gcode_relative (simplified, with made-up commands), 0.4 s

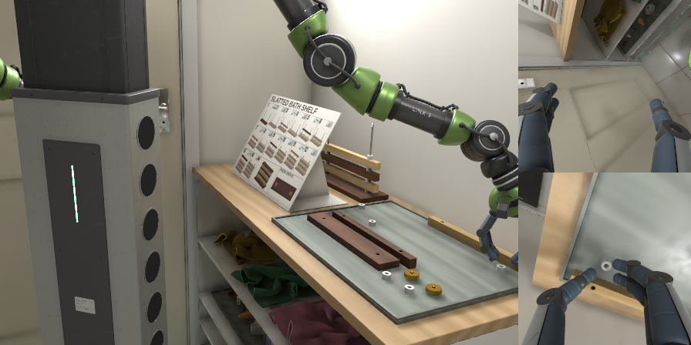R 86 -806 47, 0 0 -100, 34 94 0, 22, tips 0 -20 146, 12 19 146, -12 19 146. L 236 193 66, 76 -13 -64, -63 11 -77, 126, tips 0 75 145, 12 -74 147, -12 -74 147. Base. Camera -929 -583 475, 92 27 -28, 29 -96 2

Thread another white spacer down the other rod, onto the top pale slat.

T1 G91 G1 X0.0 Y0.1 Z-12.8 A0.0 B0.0 C0.0 S10.3
T1 M100 (thumb) 0.0 7.9 -0.9
T1 M100 (index) 0.0 -4.9 0.0
T1 M100 (middle) 0.0 -5.4 0.0
